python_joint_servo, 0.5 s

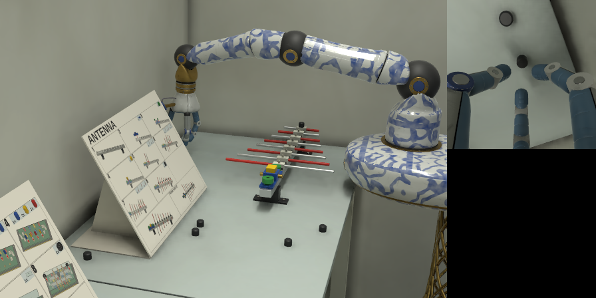R joints -3 73 -19 34 19 72 52, 721 -29 64, 4 0 -100, 49 -87 2, 30, tips 0 -23 147, 20 11 146, -20 11 146. Torso joints 593. Base. Camera 80 1830 713, 25 -91 -33, -96 -27 2
arm.servo_j([-0.052, 1.273, -0.337, 0.601, 0.337, 1.259, 0.911])
arm.gripper.move(0.030)
arm.move_thumb(0.000, -0.023, 0.147)
arm.move_index(0.020, 0.011, 0.146)
arm.move_middle(-0.020, 0.011, 0.146)
torso.move(0.593)
base.move(0.000, 0.000, 0.000)

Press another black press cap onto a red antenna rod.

arm.servo_j([-0.038, 1.372, -0.326, 0.537, 0.341, 1.215, 0.917])
arm.gripper.move(0.033)
arm.move_thumb(0.000, -0.024, 0.147)
arm.move_index(0.021, 0.012, 0.146)
arm.move_middle(-0.021, 0.013, 0.146)
